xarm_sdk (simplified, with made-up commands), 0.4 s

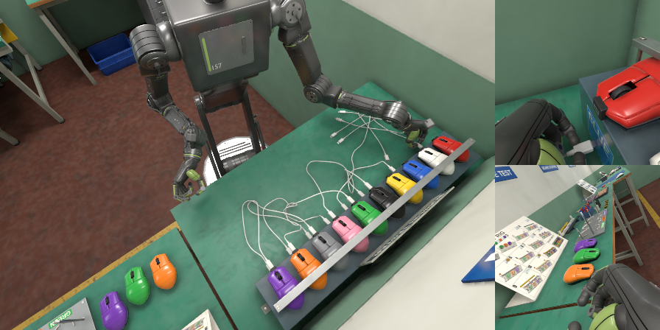R 408 -259 105, 92 16 -35, 17 -99 -1, 10, tips 17 29 107, 18 65 108, 6 43 74, -10 40 66, -22 39 59. L 487 607 30, 50 13 -86, 25 -97 0, 2, tips 18 -34 106, 18 -58 108, 7 -45 63, -10 -43 56, -22 -42 51. Base. Camera 754 -159 855, -47 13 -87, 36 93 -5
right.set_servo_cartesian([407.6, -259.3, 105.4, -178.5, -69.5, 8.5])
right.set_gripper_position(88)
right.move_thumb(17.5, 29.1, 106.6)
right.move_index(17.6, 64.8, 107.7)
right.move_middle(5.8, 43.2, 73.7)
right.move_ring(-10.0, 39.8, 66.4)
right.move_little(-21.5, 38.7, 59.5)
left.set_servo_cartesian([487.4, 606.6, 30.4, -179.8, -30.9, 14.4])
left.set_gripper_position(22)
left.move_thumb(18.0, -34.0, 105.9)
left.move_index(18.3, -57.8, 108.3)
left.move_middle(6.7, -45.1, 62.6)
left.move_ring(-10.4, -43.3, 55.6)
left.move_little(-21.9, -42.0, 50.9)
base.move(0.0, 0.0, 0.0)

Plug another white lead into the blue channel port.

right.set_servo_cartesian([407.5, -259.3, 105.5, -178.5, -69.5, 8.4])
right.set_gripper_position(90)
right.move_thumb(17.4, 28.5, 106.0)
right.move_index(17.6, 64.4, 107.6)
right.move_middle(5.7, 43.3, 73.9)
right.move_ring(-10.0, 39.8, 66.5)
right.move_little(-21.3, 38.8, 59.4)
left.set_servo_cartesian([490.6, 607.4, 31.3, -179.8, -31.0, 14.3])
left.set_gripper_position(0)
left.move_thumb(19.4, -43.1, 101.8)
left.move_index(20.2, -47.9, 102.3)
left.move_middle(6.8, -44.9, 63.1)
left.move_ring(-10.7, -43.7, 55.3)
left.move_little(-21.3, -41.4, 51.7)
